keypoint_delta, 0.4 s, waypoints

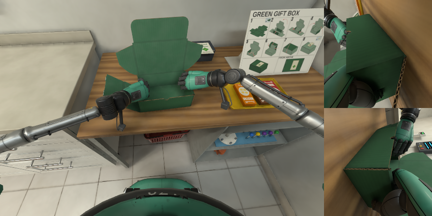R 122 437 437, -12 75 66, -99 -5 -12, 12, tips 14 37 124, 21 63 124, 4 66 125, -12 68 122, -26 72 110. L -103 431 414, -17 46 87, -98 0 -19, 0, tips 13 -42 123, 22 -54 125, 4 -54 125, -12 -53 121, -28 -51 110. Base. Head 0 49. Camera 480, 0 82 57, 100 0 0

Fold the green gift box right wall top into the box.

R488502499527496503518505502t501499501i500501501m500498501r500496500l499499499 L499504500500498501500498501t504467482i498520490m501510495r501506497l500500500 B500500500
